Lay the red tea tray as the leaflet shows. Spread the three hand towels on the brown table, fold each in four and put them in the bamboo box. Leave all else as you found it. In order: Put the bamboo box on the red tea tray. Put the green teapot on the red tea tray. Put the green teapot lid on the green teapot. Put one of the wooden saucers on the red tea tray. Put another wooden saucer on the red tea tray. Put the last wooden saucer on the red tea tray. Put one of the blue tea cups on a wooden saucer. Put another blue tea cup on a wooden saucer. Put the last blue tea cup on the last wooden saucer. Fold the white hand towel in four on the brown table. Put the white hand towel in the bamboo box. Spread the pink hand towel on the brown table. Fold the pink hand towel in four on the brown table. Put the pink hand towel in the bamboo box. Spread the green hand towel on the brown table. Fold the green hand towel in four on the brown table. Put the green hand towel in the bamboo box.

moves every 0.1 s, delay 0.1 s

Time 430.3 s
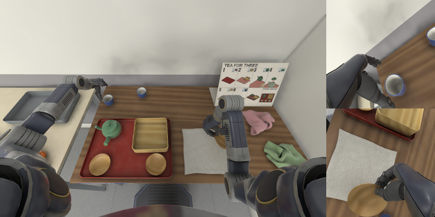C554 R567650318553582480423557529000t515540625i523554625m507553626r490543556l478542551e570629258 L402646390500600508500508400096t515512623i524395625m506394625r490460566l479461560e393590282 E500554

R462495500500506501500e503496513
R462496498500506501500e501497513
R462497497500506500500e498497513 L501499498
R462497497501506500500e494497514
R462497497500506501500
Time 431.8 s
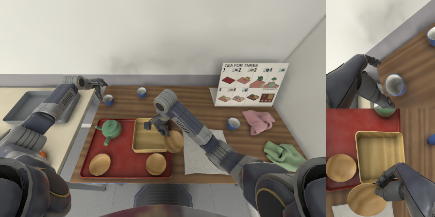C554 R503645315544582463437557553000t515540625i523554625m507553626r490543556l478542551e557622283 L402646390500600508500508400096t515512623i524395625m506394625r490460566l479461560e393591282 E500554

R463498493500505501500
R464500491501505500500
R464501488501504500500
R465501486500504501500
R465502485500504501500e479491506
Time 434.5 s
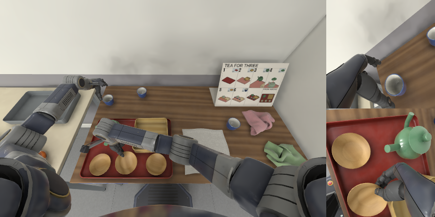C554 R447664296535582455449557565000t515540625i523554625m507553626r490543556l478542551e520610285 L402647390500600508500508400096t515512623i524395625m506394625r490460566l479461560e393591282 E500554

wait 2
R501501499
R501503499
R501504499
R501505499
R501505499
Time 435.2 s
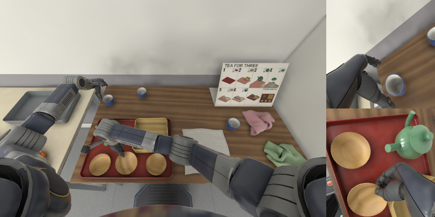C554 R447665296535582455449557565000t515540625i523554625m507553626r490543556l478542551e520611285 L402646390500600508500508400096t515512623i524395625m506394625r490460566l479461560e393591282 E500554

R501505499
R501505499501500501500
R501505499
R501505500
R501505500
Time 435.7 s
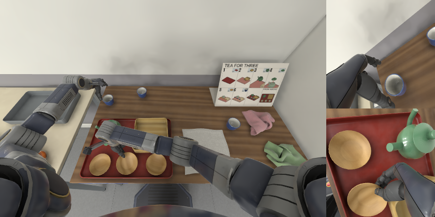C554 R447669296535583456449556565000t515540625i523554625m507553626r490543556l478542551e520611284 L402646390500600508500508400096t515512623i524395625m506394625r490460566l479461560e393591282 E500554

R500505499
R500505499
R501505499
R501505499
R501505499
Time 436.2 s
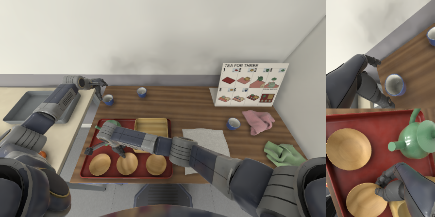C554 R447672296535583456449556565000t515541625i523554625m507553626r490543556l478542551e520611284 L402647390500600508500508400096t515512623i524395625m506394625r490460566l479461560e393591282 E500554

R501505499
R501505499
R501504499t500513495i499495498m499493496
R501503499
hold
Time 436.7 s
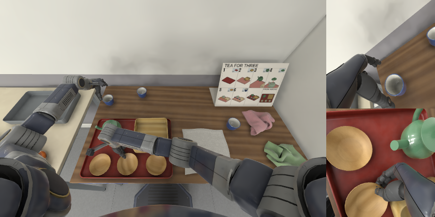C554 R447675296535583456449556565000t515541625i523555625m507554626r490543556l478542551e519612283 L402647390500600508500508400096t515512623i524395625m506394625r490460566l479461560e393591282 E500554

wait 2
Rt500506498i500497499m500496498
Rt500501500i500500501m500499500
Rt500499500i500502500m500502500
Rt500498500i499503500m500503500
Rt500496499i500504499m500504499
Rt500491499i500507499m500508499r500499502l500499501
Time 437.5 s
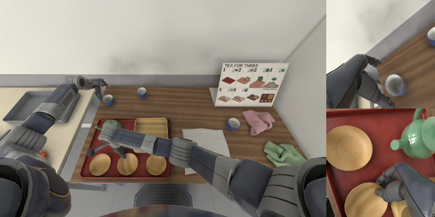C554 R447675296535583456449556565002t515539625i524556626m507556627r490543556l478542551e519612283 L402647390500600508500508400096t515512623i524395625m506394625r490460566l479461560e393591282 E500554

Rt500490500i500507500m500508499r501496503l501497503
Ri500505500r500499505l501498505
Rr500499504
Rt500499500r500502505l500500502
Rr500499505l500500502
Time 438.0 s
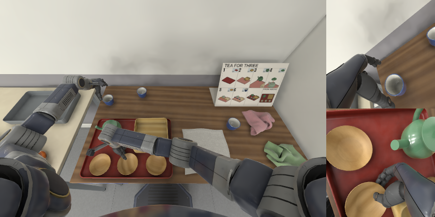C554 R447675296535583456449556565021t515529625i523565625m507564625r490541560l479539555e519612283 L402646390500600508500508400096t515512623i524395625m506394625r490460566l479461560e393591282 E500554

hold
hold
R500500501r500500501l501500502
R499500503m499502500
R498498505
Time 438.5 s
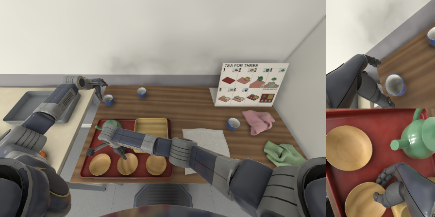C554 R447675296535583456449556565021t515529624i523565625m507564625r490540565l478539557e519611283 L402646390500600508500508400096t515512623i524395625m506394625r490460566l479461560e393591282 E500554

R498496505l500500501
R499491503m500501501l500500501
R500487500m501499500
R501485499
R502486499
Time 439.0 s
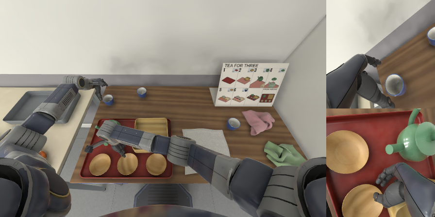C554 R445672298535583456449556565022t515529624i523565625m506566626r490540566l479539559e518610284 L402647390500600507500507400096t515512623i524395625m506394625r490460566l479461560e393591282 E500554

R501486500
R501486500
R501485499
R501485498
R501486499
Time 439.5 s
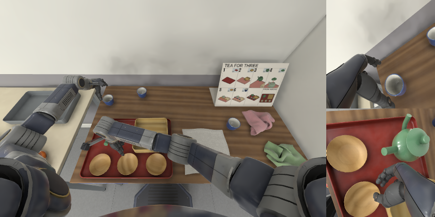C554 R446665299534583456449556565021t515529624i523565625m507565625r490540566l479539559e518609286 L402647390500600508500508400096t515512623i524395625m506394625r490460566l479461560e393591282 E500554

R501486499
R501488499
R501490499
R501492500
R501494500
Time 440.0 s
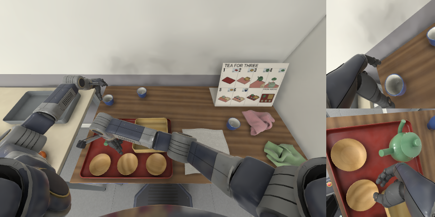C554 R445659299535583456449556565021t515529624i523565625m507565625r490540566l479539559e518608287 L402646390500600508500508400096t515512623i524395625m506394625r490460566l479461560e393591282 E500554

R501497499
hold
hold
hold
R504496500t500499500i500501500m500501500
R508492500t500496500i500503500m500503500
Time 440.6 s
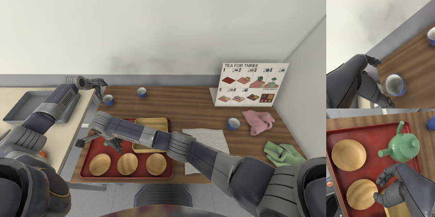C554 R446657299535583456449556565021t515529624i523565625m507565625r490540566l479539559e518608287 L402646390500600508500508400096t515512623i524395625m506394625r490460566l479461560e393591282 E500554

R512488501
R515485501t500496500i500504500m500504500
R517482502t500496500i500504500m500504500
R518481503i500504500
R520481503t500495500i500505500m500505500
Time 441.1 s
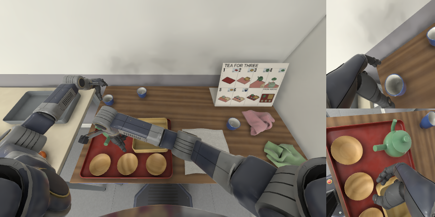C554 R452649300534583456449556565032t515523624i523570625m507570625r490540566l479539559e522610288 L402646390500600508500508400096t515512623i524395625m506394625r490460566l479461560e393591282 E500554

R523482504
R528486505501501501500t500495500i500504500m500505500
R532491506502501502500i500503500
R538495507504501502500t500496500i500504500m500504500
R541497509505501502500
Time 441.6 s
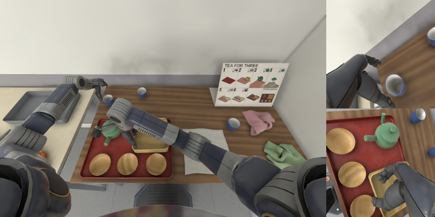C554 R467642304532585458448553567044t515517624i523576625m507577625r490540566l479539559e532614289 L402647390500600508500508400096t515512623i524395625m506394625r490460566l479461560e393591282 E500554

R543499509505501502500t500496500i500504500m500503500
R543499509505501503500m500503500
R543499509505501503500t501496500i500504500m500504500e531513485
R543499509504501503500
R544500510504501502500t500496500i500503500m500503500
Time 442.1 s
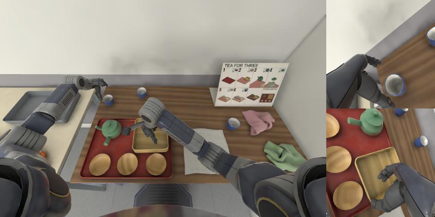C554 R489641309525590466447543573054t515512625i523582625m507582625r490540566l479539559e549623281 L402646390500600508500507400096t515512623i524395625m506394625r490460566l479461560e393590282 E500554

R543500509505501502500t500496500i500503500m500503500
R543499509505502503500t500496500i500504500m500504500
R543499509505502503500t500497500
R543499509505501502500t500497500i500503500m500503500
R543500509505501502500t500496500i500504500m500504500
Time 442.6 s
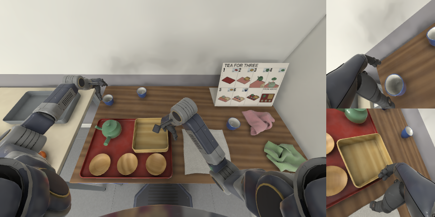C554 R512641315519594473447533578064t515507625i523586625m507587625r490540566l479539559e560629266 L402646390500600508500508400096t515512623i524395625m506394625r490460566l479461560e393590282 E500554

R544500510505501503500t500496500
R544499510505501503500t500496500i500504500m499504500
R543499509505501503500t500497500i500503500
R543500509505502503500t500496500i500504500m500504500
R543500509505502503500
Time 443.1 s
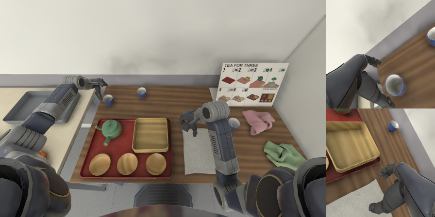C554 R535641322513597482447522582075t515502625i524592625m506592625r490540566l479539559e560631253 L402646390500600508500508400096t515512623i524395625m506394625r490460566l479461560e393591282 E500554

R543499509505501503500t500496500i500504500m500504500
R543500509505501503500
R544500509505502503500t500496500i500504500m500504500
R543500509505502503500
R543500510505501502500t500496500i500503500m500504500
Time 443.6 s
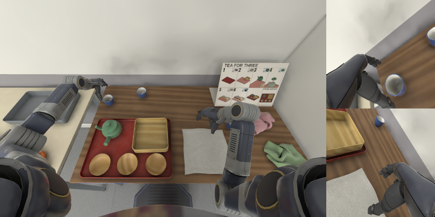C554 R558641327506599491449511585087t515496625i524598625m506597625r490540566l479539559e560632250 L402646390500600508500508400096t515512623i524395625m506394625r490460566l479461560e393591282 E500554

R543499510505501502500t500498500i500502500
R543499509505502503500t500497499i500503500m500504500
R543500509505502503500
R543501509505502503500t500497499i500503500m500503500
R542504509505501503500m500502500e520495509
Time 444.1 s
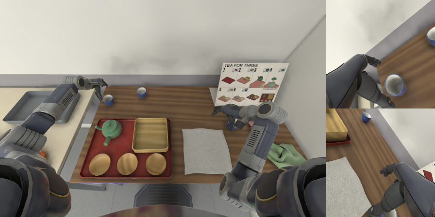C554 R579641333501600499451502587095t515492624i524602625m506602625r490540566l479539559e566630255 L402646390500600508500508400096t515512623i524395625m506394625r490460566l479461560e393591282 E500554

R541507509504501502500t500498500i500502500m500502500
R540511509t500498500m500502500
R537515509t500498500i500501500m500502500
R532515508
R526513506i500502499m500501500
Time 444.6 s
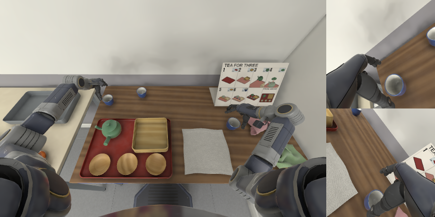C554 R602647339497600504452495588096t515489623i524604625m506605625r490540566l479539559e576627260 L402646390500600508500508400096t515512623i524395625m506394625r490460566l479461560e392590282 E500554

R518510504
R512506502i500501500
R506502501
R502500500
R500500499
